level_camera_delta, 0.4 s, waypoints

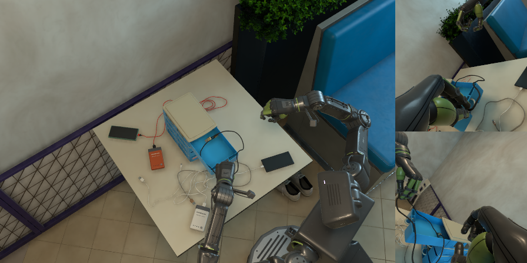R 253 1477 915, -58 81 -4, -81 -58 -7, 8, tips 18 31 106, 18 64 107, 6 43 74, -10 40 66, -21 39 59. L 94 1550 704, 3 94 34, -11 34 -93, 0, tips 14 -40 126, 24 -51 126, 6 -51 127, -9 -40 59, -21 -40 53. Base. Camera 1812, -2 86 50, 100 2 0

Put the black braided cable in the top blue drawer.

R500501501500500500500t500500500i500500500m500500500r500500500l500500499 L471517549492494506500t502483494i498506497m499508495r499499499l500499497 B500500500
